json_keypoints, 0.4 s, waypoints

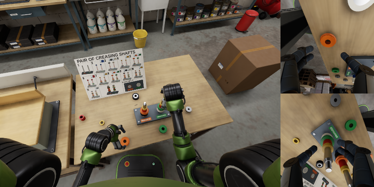R 465 -157 157, -1 3 -100, -96 26 2, 52, tips 0 -35 146, 12 34 147, -12 34 147. L 260 104 75, -6 -37 -93, 100 0 -6, 71, tips 0 45 145, 12 -43 146, -12 -43 146. Base. Head 0 58. Camera 100 1 857, 52 0 -85, 0 -100 0
{"right": {"points": [466.3, -160.5, 276.8, 499.9, -166.7, 156.2, 430.4, -147.7, 157.4], "thumb": [0.0, -35.2, 145.6], "index": [11.5, 33.9, 147.0], "middle": [-11.5, 34.0, 147.0]}, "left": {"points": [267.5, 148.2, 186.6, 305.7, 103.6, 72.6, 215.0, 103.6, 78.3], "thumb": [0.0, 44.6, 145.2], "index": [11.5, -43.5, 146.5], "middle": [-11.5, -43.3, 146.1]}, "base": [0.0, 0.0, 0.000], "head": [-0.001, 1.019]}

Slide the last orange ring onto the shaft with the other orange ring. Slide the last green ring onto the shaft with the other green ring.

{"right": {"points": [388.6, -215.0, 242.0, 434.0, -204.6, 123.1, 352.3, -174.1, 126.6], "thumb": [0.0, -42.9, 145.5], "index": [11.5, 41.9, 146.9], "middle": [-11.5, 41.8, 147.1]}, "left": {"points": [267.3, 147.9, 186.7, 305.9, 103.3, 72.6, 214.8, 103.4, 78.4], "thumb": [0.0, 44.4, 145.2], "middle": [-11.5, -43.2, 146.1]}, "base": [0.1, 0.1, 0.000]}
